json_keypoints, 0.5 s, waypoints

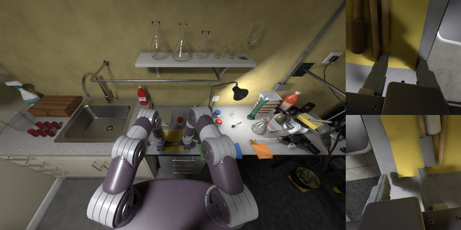R 441 -104 828, 0 0 -100, 100 1 0, 48. L 438 88 813, 1 0 -100, -100 0 -1, 48. Base. Head 0 48. Camera 22 0 1698, 67 0 -74, 0 -100 0
{"right": {"points": [441.0, -104.1, 947.8, 406.9, -104.5, 827.9, 474.9, -104.0, 827.8]}, "left": {"points": [436.6, 88.8, 933.0, 404.2, 88.2, 812.5, 472.2, 88.4, 813.4]}, "base": [0.0, 0.0, 0.000], "head": [-0.002, 0.838]}

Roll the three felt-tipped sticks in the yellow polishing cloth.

{"right": {"points": [452.0, -106.9, 946.1, 417.8, -107.7, 826.2, 485.8, -107.1, 826.1]}, "left": {"points": [437.6, 88.8, 932.0, 404.2, 88.2, 811.9, 472.1, 88.4, 812.2]}, "base": [-0.2, 0.4, 0.000]}
